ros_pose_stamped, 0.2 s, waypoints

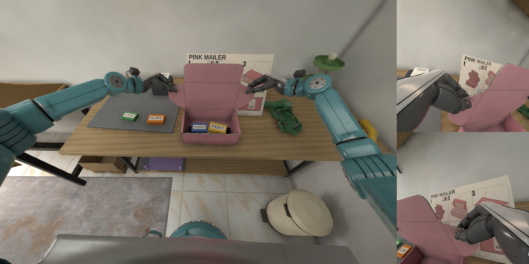R 660 -198 200, -1 87 -50, 100 1 0, 0, tips 15 40 125, 21 54 126, 4 55 126. L 658 122 200, 1 -87 -50, -100 -1 0, 0, tips 15 -38 125, 21 -51 126, 4 -53 125. Base. Head 2 53. Camera 164 3 541, 61 2 -79, 3 -100 0
right_pose: {position: {x: 0.6596, y: -0.1982, z: 0.1999}, orientation: {x: -0.611, y: -0.615, z: -0.352, w: 0.354}}
right_gripper: {position: 0.0000}
right_thumb: {thumb_x: 0.0151, thumb_y: 0.0402, thumb_z: 0.1248}
right_index: {index_x: 0.0208, index_y: 0.0537, index_z: 0.1262}
right_middle: {middle_x: 0.0041, middle_y: 0.0547, middle_z: 0.1256}
left_pose: {position: {x: 0.6580, y: 0.1222, z: 0.2001}, orientation: {x: 0.616, y: -0.609, z: 0.356, w: 0.352}}
left_gripper: {position: 0.0000}
left_thumb: {thumb_x: 0.0152, thumb_y: -0.0378, thumb_z: 0.1248}
left_index: {index_x: 0.0213, index_y: -0.0507, index_z: 0.1256}
left_middle: {middle_x: 0.0041, middle_y: -0.0529, middle_z: 0.1247}
base: {forward: 0.0000, left: 0.0000, turn_left: 0.000}
head: {pan: 0.033, tilt: 0.917}

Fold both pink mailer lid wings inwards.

right_pose: {position: {x: 0.6590, y: -0.1983, z: 0.1994}, orientation: {x: -0.630, y: -0.595, z: -0.361, w: 0.344}}
right_thumb: {thumb_x: 0.0161, thumb_y: 0.0523, thumb_z: 0.1204}
right_index: {index_x: 0.0204, index_y: 0.0481, index_z: 0.1227}
right_middle: {middle_x: 0.0042, middle_y: 0.0513, middle_z: 0.1241}
left_pose: {position: {x: 0.6574, y: 0.1217, z: 0.1992}, orientation: {x: 0.633, y: -0.591, z: 0.366, w: 0.342}}
left_thumb: {thumb_x: 0.0160, thumb_y: -0.0505, thumb_z: 0.1200}
left_index: {index_x: 0.0209, index_y: -0.0457, index_z: 0.1231}
left_middle: {middle_x: 0.0042, middle_y: -0.0523, middle_z: 0.1245}
